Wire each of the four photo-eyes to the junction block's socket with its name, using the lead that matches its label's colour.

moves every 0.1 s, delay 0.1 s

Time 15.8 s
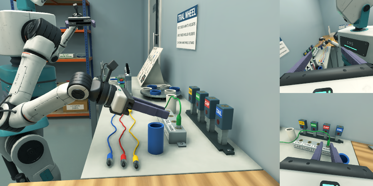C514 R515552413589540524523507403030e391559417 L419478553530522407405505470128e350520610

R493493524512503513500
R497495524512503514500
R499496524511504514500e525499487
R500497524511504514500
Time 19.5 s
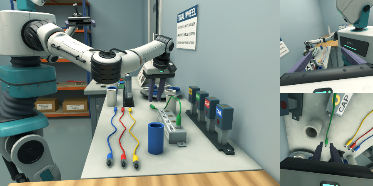C514 R514565490489593534405500470030e474518411 L419478553530522407405505470128e350520610

R495523510
R496524511
R497519508
R498511504
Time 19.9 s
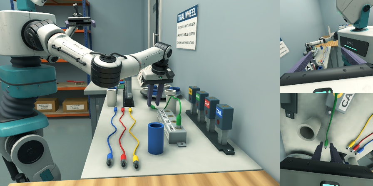C514 R513572493489593534405500469030e473521413 L419478553530522407405505470128e350520610

hold
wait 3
R500500500500500500470
hold
hold
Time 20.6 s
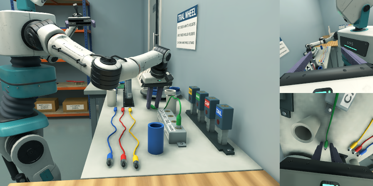C514 R513575494489593534405500470030e473522413 L419478553530522407405505470128e350520610

hold
hold
hold
R500493500
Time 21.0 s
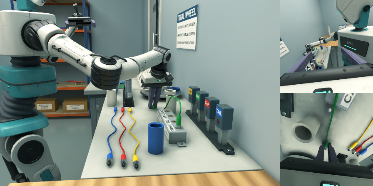C514 R513575494489593534405500470014e473522413 L419478553530522407405505470128e350520610

R500479500500499499500
R502467500501497496500
R504461498502493491500
R506462497503490488500
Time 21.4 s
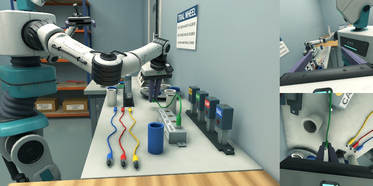C514 R513565494492593535406505466014e474519412 L419478553530522407405505470128e350520610

R507468496503489486500
R508474494502489485500e494485485
R509477492501489485500e493482484
R511479490501489486500e492477483
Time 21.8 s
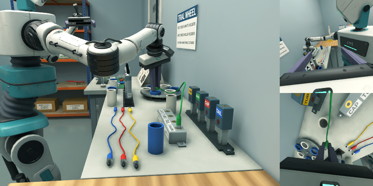C514 R517550491509592538418529450014e472509405 L419478553530522407405505470128e350520610

R513480489501489486500e490480483
R513481488500489485500e491499490
R513483486499489484500e491518495
R515485484498490484500e491525498
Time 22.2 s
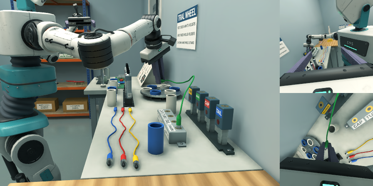C514 R523541486523588542437546437014e468508400 L419478553530522407405505470128e350520610

R516487483497491484500
R516488483497491485500
R515490483497490485500
R515491483496491484500
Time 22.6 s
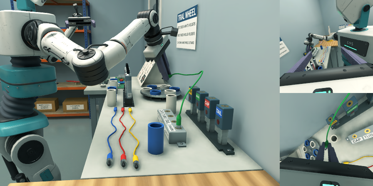C514 R529536479535583543456555429014e465516400 L419478553530522407405505470128e350520610

R514491483495491484500
R514491483495491484500
R514491483494492484500
R513491484494492484500
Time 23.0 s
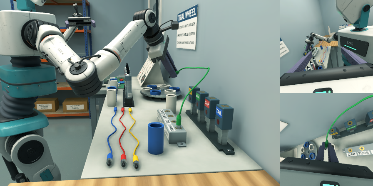C514 R536532471551575543484557419014e459526399 L419478553530522407405505470128e350520610

R513491484494492485500
R513491484493493485500
R513491483492493484500
R512491484492493484500
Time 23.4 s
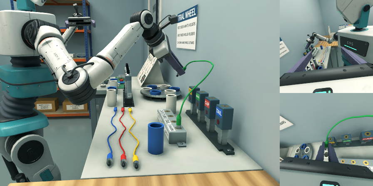C514 R542528463563566542507549413014e454531398 L419478553530522407405505470128e350520610

R512492484492494485500
R512492483491495485500
R511493483491495484500
R511493484491495484500
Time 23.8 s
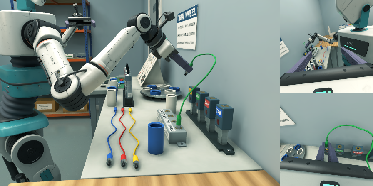C514 R547524456574555540525533409014e449535398 L419478553530522407405505470128e350520610

R511494484490496485500
R513496483489496485500
R514500482489496485500
R514509485491497487500e484509499
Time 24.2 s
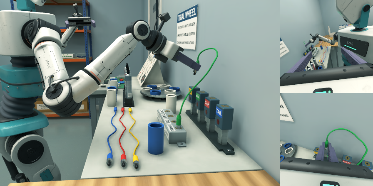C514 R552522449581544538536514408014e444538398 L419478553530522407405505470128e350520610

R512524491493499490500e482512501
R509529497495500493500
R504524500
R501514501
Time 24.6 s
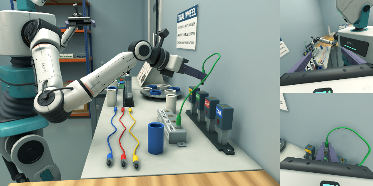C514 R557533446586536536538500408014e437544399 L419478553530522407405505470128e350520610

hold
R500501500
hold
R500500500500499500500
hold
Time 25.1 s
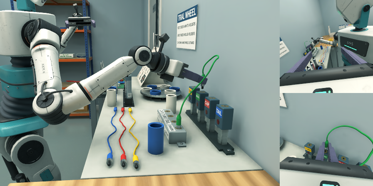C514 R557535446586536536538500408014e436544399 L419478553530522407405505470128e350520610

hold
hold
R500503500
R500506500
